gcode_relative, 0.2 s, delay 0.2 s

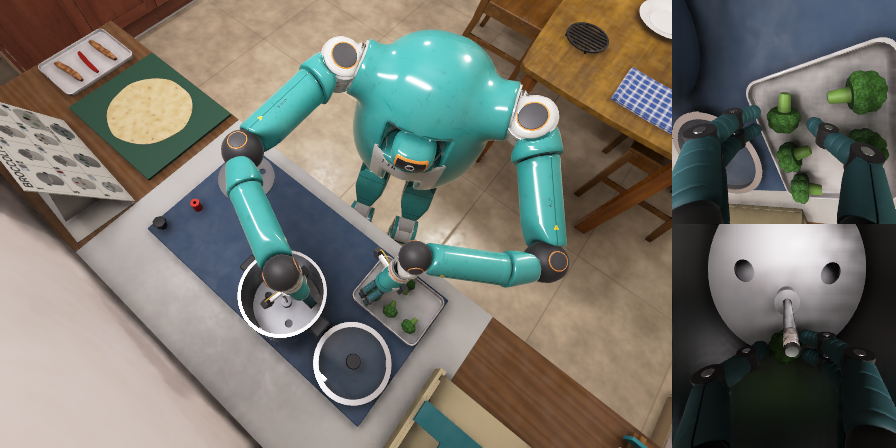R 545 -155 98, -12 7 -99, -47 -88 -1, 35, tips 0 -26 145, 12 24 146, -12 27 147. L 471 38 55, 17 -16 -97, -72 65 -23, 50, tips 0 34 145, 12 -33 147, -12 -33 147. Base. Camera 731 -32 1028, -39 -10 -92, -33 94 4

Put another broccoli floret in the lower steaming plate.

T1 G91 G1 X-1.1 Y0.5 Z-5.2 A0.0 B0.0 C0.0 S19.4
T2 G91 G1 X-0.2 Y-0.2 Z-0.5 A0.0 B0.0 C0.0 S50.9
